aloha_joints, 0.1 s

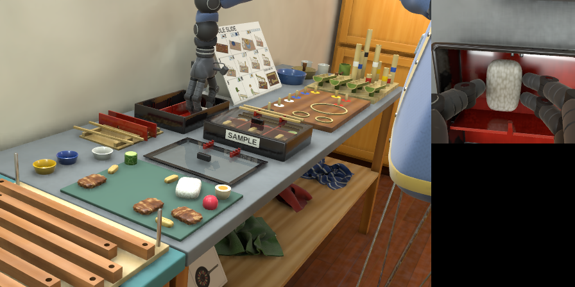R joints 107 50 -125 95 -70 7 55, 778 -455 34, -1 -6 -100, 20 98 -6, 51, tips 0 -37 177, 15 36 178, -15 37 178. Torso joints 658. Camera 198 1079 520, 30 -89 -35, -93 -35 8
[1.863, 0.872, -2.184, 1.659, -1.221, 0.114, 0.957, 0.34, 0.000, -0.037, 0.177, 0.015, 0.036, 0.178, -0.015, 0.037, 0.178, 0.658]

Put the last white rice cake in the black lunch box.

[1.856, 0.761, -2.200, 1.642, -1.373, 0.028, 1.039, 0.38, 0.000, -0.041, 0.177, 0.015, 0.040, 0.178, -0.015, 0.039, 0.178, 0.658]
